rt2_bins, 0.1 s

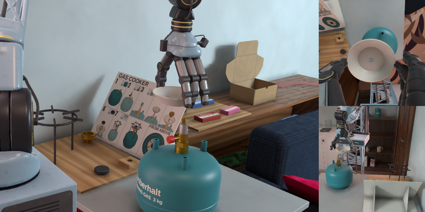R 626 133 1106, 1 1 -100, -6 -100 -1, 129, tips 0 -80 176, 30 94 177, 0 72 179, -30 95 176. Camera -215 -838 1454, 60 74 -30, 79 -61 7

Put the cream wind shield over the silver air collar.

0 128 118 124 128 128 130 63 128 128 128 128 128 128 128 128 128 128 128 128
